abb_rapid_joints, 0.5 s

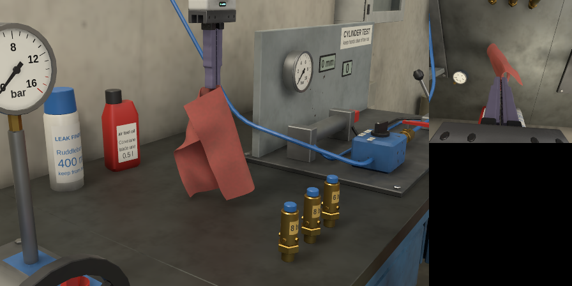R joints -11 21 5 68 0 85 11, 460 91 230, 1 0 -100, 0 100 0, 2. Camera -49 746 361, 59 -76 -28, -79 -61 0
MoveAbsJ [-11.3,21.4,5.2,68.2,-0.2,84.9,11.3], vmax, fine, tool0;
g_MoveTo 1.9;

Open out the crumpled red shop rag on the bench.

MoveAbsJ [-11.1,21.6,5.1,67.9,0.0,85.3,11.0], vmax, fine, tool0;
g_MoveTo 0.0;
